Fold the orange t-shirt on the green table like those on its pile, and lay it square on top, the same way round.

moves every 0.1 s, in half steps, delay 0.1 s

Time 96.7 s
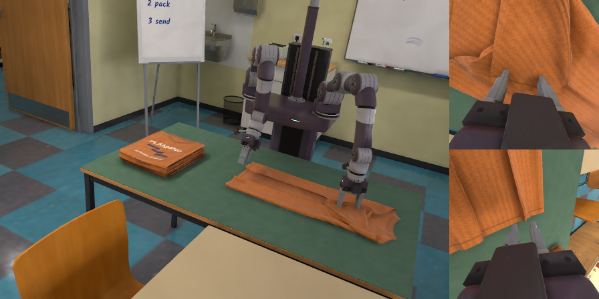C524 R536687631474583450461444427026e552571665 L645701585500600500400500502062e642579614

L500496516
L500498516
L499496514
L498488513
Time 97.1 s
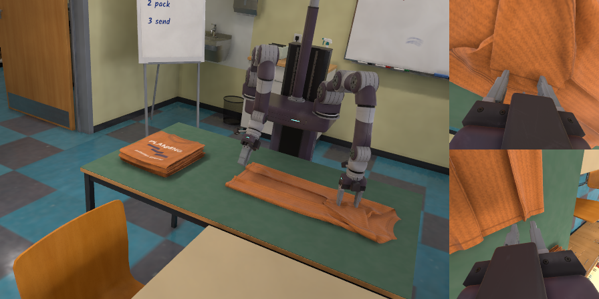C524 R536687631474583450461444427026e552571665 L645700588500600500400500502062e642578615

L499480514
L497470515
L495464516
L493460513
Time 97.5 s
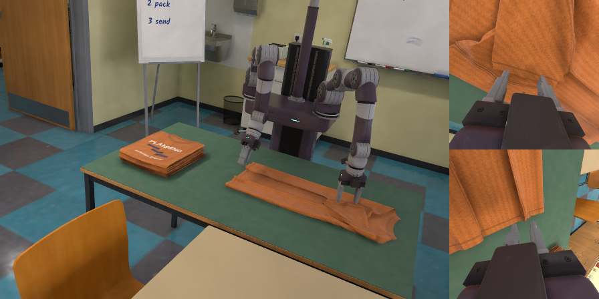C524 R536687631474583450461444427026e552571665 L645696591500600500400500502062e641572617

L493458513
L493460513
L492464511
L495476507
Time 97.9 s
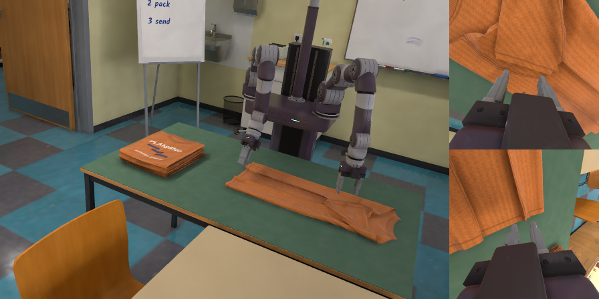C524 R536687631474583450461444427026e552571665 L643688593500600500400500502062e641566621

hold
L498498501
hold
hold
